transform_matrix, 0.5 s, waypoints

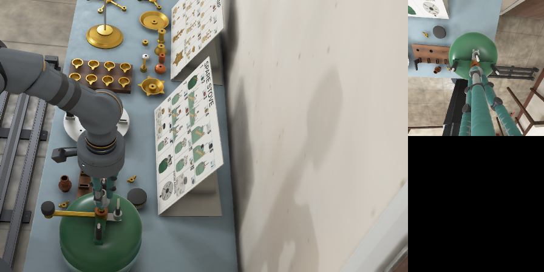R 505 -57 294, 1 1 -100, 75 -67 0, 22. Camera 568 -783 1391, 13 64 -76, 99 -3 15
matrix: 0.665 0.747 0.006 0.505 0.747 -0.665 0.006 -0.057 0.008 0.000 -1.000 0.294; gripper: 0.022

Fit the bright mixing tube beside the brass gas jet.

matrix: 0.665 0.747 0.006 0.505 0.747 -0.665 0.006 -0.057 0.009 0.001 -1.000 0.281; gripper: 0.010
